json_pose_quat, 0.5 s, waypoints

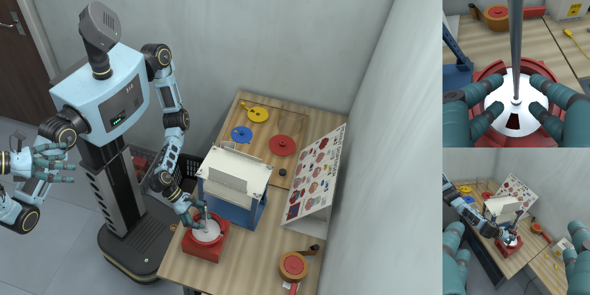R 247 -333 622, 51 75 -41, 85 -41 33, 112, tips 19 -66 131, 19 66 131, -19 66 131, -19 -66 131. L 503 -72 157, 79 6 -61, 6 -100 -1, 28, tips 19 22 131, 19 -22 131, -19 -23 131, -19 23 131. Base. Camera 938 -624 1480, -34 52 -78, 83 56 2
{"right": {"position": [0.247, -0.333, 0.622], "rotation": [0.163, -0.658, -0.520, -0.519], "gripper": 0.112, "thumb": [0.019, -0.066, 0.131], "index": [0.019, 0.066, 0.131], "middle": [-0.019, 0.066, 0.131], "ring": [-0.019, -0.066, 0.131]}, "left": {"position": [0.503, -0.072, 0.157], "rotation": [0.019, -0.897, -0.025, -0.441], "gripper": 0.028, "thumb": [0.019, 0.022, 0.131], "index": [0.019, -0.022, 0.131], "middle": [-0.019, -0.023, 0.131], "ring": [-0.019, 0.023, 0.131]}, "base": [0.000, 0.000, 0.000]}

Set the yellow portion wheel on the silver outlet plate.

{"left": {"position": [0.445, -0.049, 0.327], "rotation": [-0.055, -0.932, 0.123, -0.336], "gripper": 0.027, "thumb": [0.019, 0.023, 0.131], "middle": [-0.019, -0.022, 0.131]}}
